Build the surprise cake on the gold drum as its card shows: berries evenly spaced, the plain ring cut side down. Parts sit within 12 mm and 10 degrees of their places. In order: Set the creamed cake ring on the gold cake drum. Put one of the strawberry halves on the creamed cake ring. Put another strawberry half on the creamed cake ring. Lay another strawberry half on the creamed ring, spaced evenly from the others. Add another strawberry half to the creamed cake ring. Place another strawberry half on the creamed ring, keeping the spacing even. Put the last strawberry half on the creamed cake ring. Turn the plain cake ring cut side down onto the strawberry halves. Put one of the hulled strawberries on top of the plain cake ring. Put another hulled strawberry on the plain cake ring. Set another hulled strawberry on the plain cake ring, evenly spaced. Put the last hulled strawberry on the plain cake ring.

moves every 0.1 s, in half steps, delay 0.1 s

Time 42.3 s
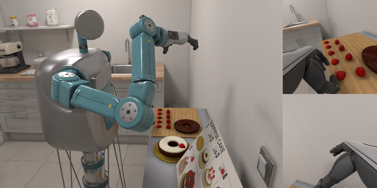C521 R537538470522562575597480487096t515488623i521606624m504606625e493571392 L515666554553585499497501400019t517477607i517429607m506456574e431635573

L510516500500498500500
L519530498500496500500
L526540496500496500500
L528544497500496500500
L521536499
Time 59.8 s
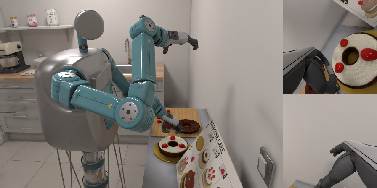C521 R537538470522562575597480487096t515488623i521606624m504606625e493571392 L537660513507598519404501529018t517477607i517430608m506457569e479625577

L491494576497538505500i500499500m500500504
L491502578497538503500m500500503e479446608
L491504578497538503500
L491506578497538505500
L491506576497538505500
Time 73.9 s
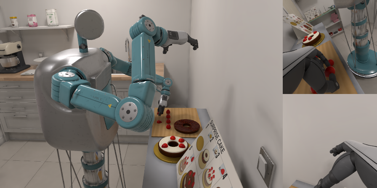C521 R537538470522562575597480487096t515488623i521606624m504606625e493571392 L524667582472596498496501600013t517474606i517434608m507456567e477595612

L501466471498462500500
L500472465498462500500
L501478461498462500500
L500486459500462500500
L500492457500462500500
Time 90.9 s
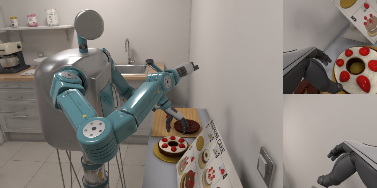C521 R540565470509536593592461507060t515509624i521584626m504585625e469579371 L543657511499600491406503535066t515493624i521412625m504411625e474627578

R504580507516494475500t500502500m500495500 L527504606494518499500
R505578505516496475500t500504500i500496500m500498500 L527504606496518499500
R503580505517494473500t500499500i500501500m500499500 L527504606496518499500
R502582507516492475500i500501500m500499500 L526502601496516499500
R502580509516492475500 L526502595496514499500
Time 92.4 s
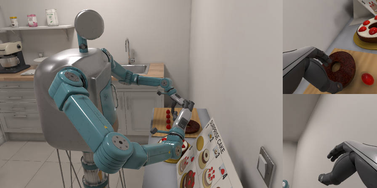C521 R541606474508503600564423497052t515514624i521580625m504580625e475598384 L554658557498599485419508558065t515493624i521413625m504413625e471608607

L497540495
L497554495498500501500
L499554496
L499544496500500500500
L499530498
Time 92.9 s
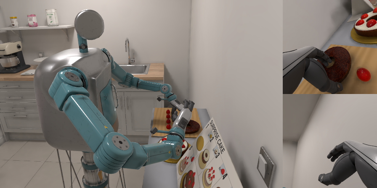C521 R541606474508503600564423497052t515514624i521580625m504580625e475598384 L554669556498599484419507557065t515493624i521413625m504413625e470612603

L500516500
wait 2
Lt500497500i500503500m500503500
Lt500495500i500505500m500505500
hold
Lt500495500i500505500m500505500
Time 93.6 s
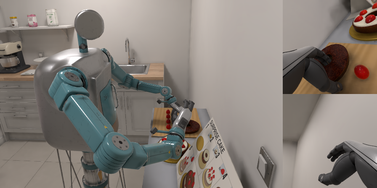C521 R541606474508503600564423497052t515514624i521580625m504580625e475598384 L554672555498599484419507558059t515491624i521416625m505416625e470613602

Lt500495500i500505500m500505500
Li500505500m500499500
Lt500501500i501500500
Lt500497500i500502500m500501500
Lt500493500i500504500m500504500
Lt500490499i500506499m500505499
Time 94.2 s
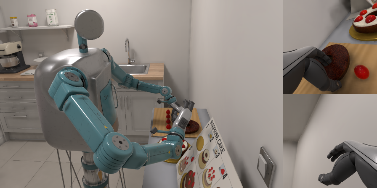C521 R541606474508503600564423497052t515514624i521580625m504580625e475598384 L554672555498599484419507558054t515488624i521420625m505418625e470613602

L500496500i500506499m500504499
L500482500t500491499i500507499
L500462500498500500500m500504500
L500442500490502498500t501491499
L499428498482504498500
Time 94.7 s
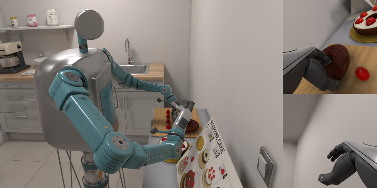C521 R541606474508503600564423497052t515514624i521580625m504580625e475598384 L554667555498599483419508558049t515486624i521421625m505421625e470611604

L496426493471504499500
L493430488464506497500
L488438483462506497500
L485442476460508496500
L483448467459508498500
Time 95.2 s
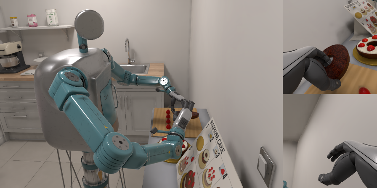C521 R541606474508503600564423497052t515514624i521580625m504580625e475598384 L552648551499590456422526557048t516485624i521422625m505421625e466610607

L481454460459506498500
L479462453462506497500
L476468449462508497500
L474474446459508498500
L475480444459506498500
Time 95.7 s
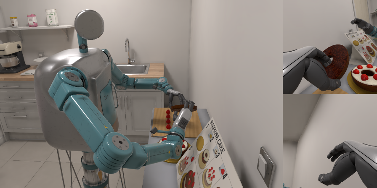C521 R541606474508503600564423497052t515514624i521580625m504580625e475598384 L547638540498571430426546549047t516485624i521422625m505422625e463616603

L473484442460506496500
L473486442462508497500
L473486442462508497500t500491499i500506499m500504499
L474486440460508496500
L474488440459506498500
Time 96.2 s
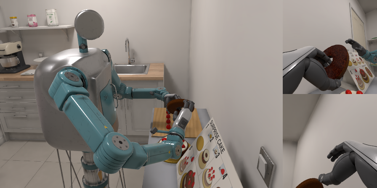C521 R541606474508503600564423497052t515514624i521580625m504580625e475598384 L540632524494542410430563534046t516484624i521423625m505423625e458627589

L472486439461506499500
L472486439462508497500
L474486438462508497500e496520433
L476488440462508497500
L477488443464506497500
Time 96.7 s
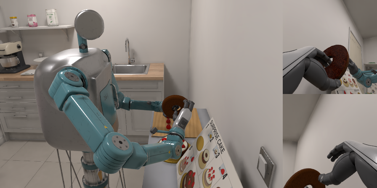C521 R541606474508503600564423497052t515514624i521580625m504580625e475598384 L533627507488507401434574513045t516484624i521424625m505424625e456635570

L480490454472504497500
L485492468480504499500
L492496484
hold
L500500500
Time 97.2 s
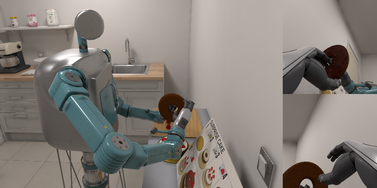C521 R541606474508503600564423497052t515514624i521580625m504580625e475598384 L528624497484485402435576499045t516484624i521424625m505424625e455637557

hold
hold
R500502516t500498500i500502500m500502500
R501502537500502498500
R501504556m500501500
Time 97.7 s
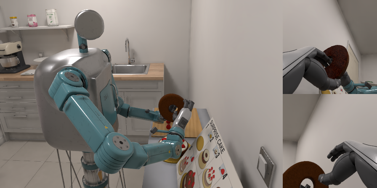C521 R541606476508503600564423497053t515513624i521581625m504581625e476598384 L528624497484485402435576499044t516484624i521424625m505424625e455637557

R501504564499502498500
R503504556
R504502544
R504500534500502500500
R504498526
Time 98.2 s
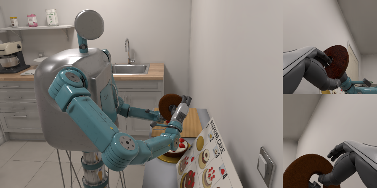C521 R542607490509503600563422496055t515512624i521582625m504582625e479603393 L528624497484485402435576499044t516483624i521424625m505425625e455637558

R501500515
hold
R500500500
hold
Lt499490499i500506500
Rt500505500i500495500m500495500
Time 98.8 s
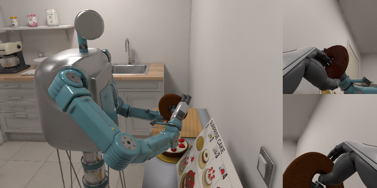C521 R542607492510503599563422496055t515512624i521582625m504582625e480605395 L528624497484485402435576499044t516483624i521424625m505425625e455637558

hold
Rt500505500i500495500m500495500
Rt500499500i500495500m500495500
Rt500499500i500495500m500495500
Ri500495500m500495500
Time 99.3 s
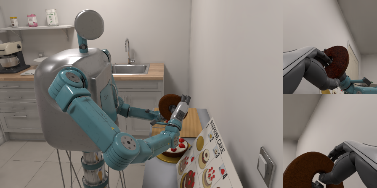C521 R542607492510503599563422496046t515514624i521575626m504575625e480605395 L528624497484485402435576499043t515482624i521424625m505424625e455637558

Ri500495500m500495500
Ri500494500m500495500
Ri500499500m500495500
Rt500504500i500498500m500501500 Lt501491499
Rt500509500i500496499m500500499
Rt500510499
Rt500507499
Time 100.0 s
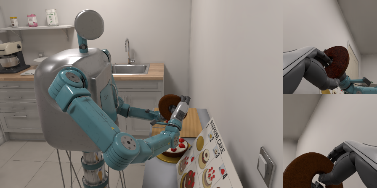C521 R542607492510503599563422496041t515514625i521570626m504570625e480605395 L528624497484485402435576499042t515482624i521425625m505425625e455637558

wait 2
Rm500499500 Lt501496500i500503500m500501500
L500500502t500501500i500501500m500501500
Li500499500m500499500
Lt500502500i500498500m500498500
Lt500502500i500498500m500497500
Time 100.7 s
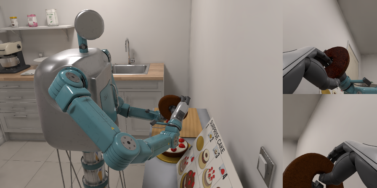C521 R542607492510503599563422496040t515514624i521569625m504570625e480605395 L528624497484485402435576499043t515483624i521424626m505424625e455637558

Lt500503500i500497500m500497500
Lt500503500i500497500
hold
Rt502506500i500498500 Lt500502500
hold
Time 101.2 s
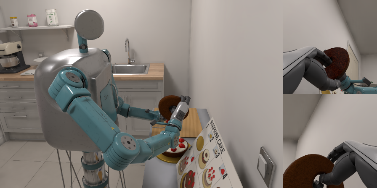C521 R542607492510503599563422496041t514514624i521569625m504571625e480605395 L528624497484485402435576499050t515486624i521420626m504421625e455637558

Lm500499500
hold
L503502513
L506506534
R500502502496498501500 L509508556504500501500
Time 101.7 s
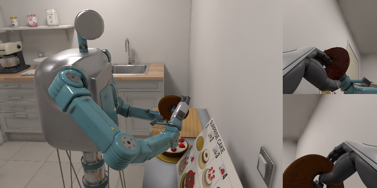C521 R542607492510503599563422496041t515514625i521569626m504571625e480605395 L528624498484485402435576499052t515487624i521419626m504420625e455637558

R499508506488498499500 L510510566510498502500
R498512508480496499500 L508510566519496507500
R497518512472494497500 L506508557531494510500e480488573
R499522512466492498500 L504506550536492511500e476484581
R499524514462492497500 L504506548536492511500e477480577
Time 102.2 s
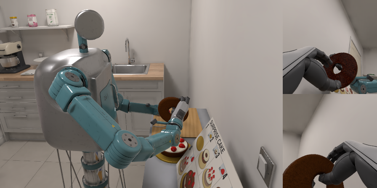C521 R542610494507516598561422508041t515514625i521569626m504571625e482601394 L531627514487498401432573508052t515487624i521419626m504420625e454635571

R497524514462492497500 L503506546536492511500e480476573
R497524514462492497500 L503508546536492511500e484470572
R499524514461490499500 L503508546536492511500e486464573
R498524516461490499500 L503510546534492513500e491458572
R498526516462492497500 L504510544534492513500
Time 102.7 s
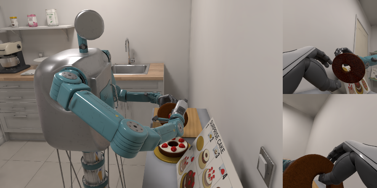C521 R541618497501549587557428540041t515514625i521569626m504571625e488589392 L532630526493531405423559525052t515487624i521419626m504420625e449628591

R497526514462492497500 L502512544536492511500
R497526514462492497500 L502512544536492511500
R499526512462492497500 L502514544536492511500
R499528512462492497500 L502512542536492511500
R499528512462492497500 L502514542536492511500
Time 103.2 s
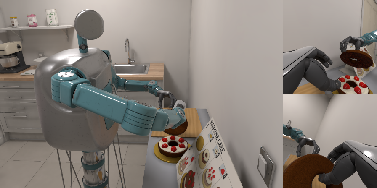C521 R540626500497576565551445566041t515514625i521569626m504571625e496574398 L532635539495559420415540535052t515487624i521419626m504420625e448614609

R497528512461490499500 L502514542536492513500
R497528512461490499500 L502514542536492513500
R500528510460492496500 L502514542536492511500
R500530510460492496500 L502514542536492511500
R498530510462492497500 L502514542536492513500
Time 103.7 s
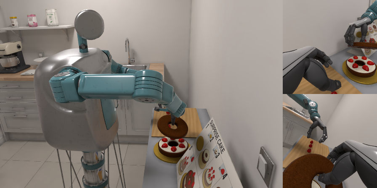C521 R539635502496594535544471585041t516514625i521569626m504571625e503556415 L533639551492582443409518538052t515487624i521419626m504420625e452595621

R500530510462492497500 L504514542536492513500
R500528508466492498500 L503514540527488509500
R499526506472494497500e494480575 L502514535510480502500
R497524503476496498500e497500545 L498514533498476500500
R500528502482496498500e502518523 L500512535494472499500
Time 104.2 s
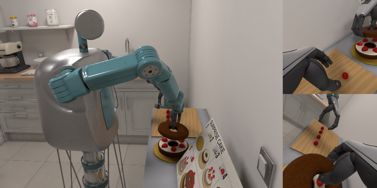C521 R539644503497600503537498593041t516514625i521569626m504571625e504544440 L533644562489592463405501530052t515487624i521419626m504420625e455586624

R501538502 L500514541494466499500
R500536502 L499518545494464499500
R498518500 L497518545492462498500
R498504500 L497518545493462496500
L499518547493460496500
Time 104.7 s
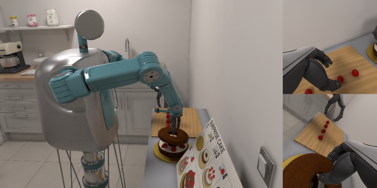C521 R539651503498600496535505594041t516514625i521569626m504571625e505550443 L534648574504590456400503497052t515487624i521419626m504420625e447580627

L498520549492460498500
L498520549492460498500
L499520547492462498500
L497520545494462499500
L498520543494462499500
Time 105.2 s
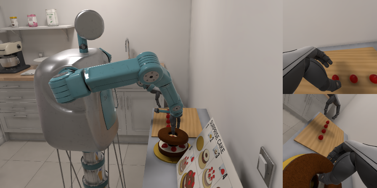C521 R539651503498600496535505594041t516514625i521569626m504571625e505550443 L534652585521586454407504465052t515487624i521419626m504420625e434595622

L500518543493462496500
L499518545493462496500
L499518545494462499500
Rt499506499i499497499 L500518543494462499500
L500518541493462496500
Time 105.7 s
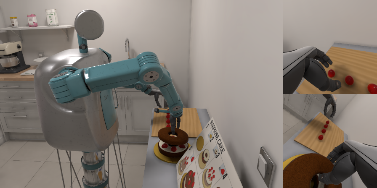C521 R539651503498600496535505594041t516514625i521569626m504571625e505550443 L534658599540583460427502432052t515487624i521419626m504420625e424613607

L499516537495468497500
L499512529496476499500
L500506516498484500500
L501502506
hold
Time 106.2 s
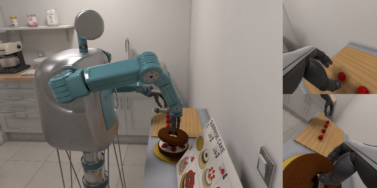C521 R539651503498600496535505594041t515514624i521569625m504571625e505550443 L534661606549580466444500417052t515487624i521419626m504420625e423619600

L500500500500500500500
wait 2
Lt500503501i499496501m500504499
Lt500510501i498488501m500517489
Lt500519500i496483500m501531472
Lt500521498i495481497m501531458
Lt501516498i497487497m502517465
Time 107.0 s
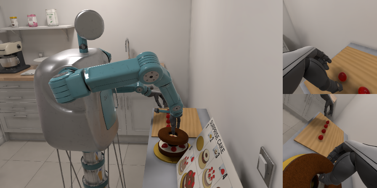C521 R539651503498600496535505594041t515514624i521569625m504571625e505550443 L534661606550580467444500417061t515501625i518404626m504445605e423620599

Li498493498m501506479
Lm500501491
Lt500501500
hold
R502500500 L500496500m500500499
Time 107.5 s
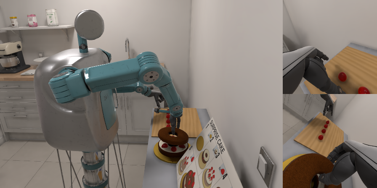C521 R539651503498600496535505594041t515514624i521569625m504571625e505550443 L534661606550580467444500417072t515512623i515394624m506456575e423620599

Re500500502 L500488500e500502482
Re500500502 L500478500e501502469
R498500500e500500502 L500472500e504496468
Re500502502 L500470500e503488472
Re497500503 L500464500e504482474
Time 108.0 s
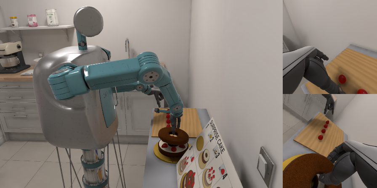C521 R539651503498600496535505594041t515514624i521569625m504571625e505550443 L534657606550580467444500417072t515512623i515394624m506456574e423620595

Re497500503 L500462500e504478474
Re497500503 L500462500e504476476
Re495500505 L500462500e506474477
Re495500505 L500466500e505478479
R500498500e495500503 L500470500e505482479
